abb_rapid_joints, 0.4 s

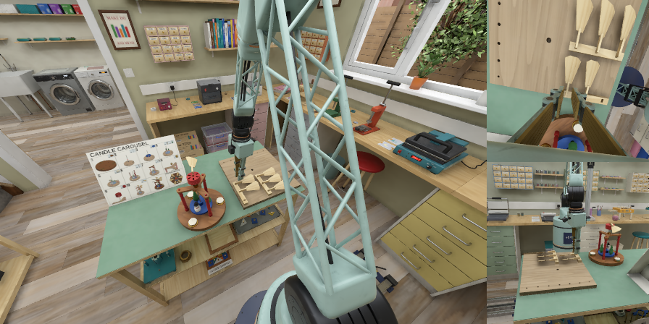R joints 9 35 122 8 25 71, 654 -81 106, -1 6 -100, -100 -6 1, 21. Torso joints 180. Base. Camera 57 174 758, 69 -32 -65, -42 -91 0
MoveAbsJ [9.1,34.7,121.7,7.6,24.9,70.6], vmax, fine, tool0;
g_MoveTo 21.0;
Set_torso [180.0];
Set_base [0.0,0.0,0.0];

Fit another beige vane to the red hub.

MoveAbsJ [9.7,35.4,122.2,6.4,23.0,74.4], vmax, fine, tool0;
Set_base [0.0,-0.1,0.0];
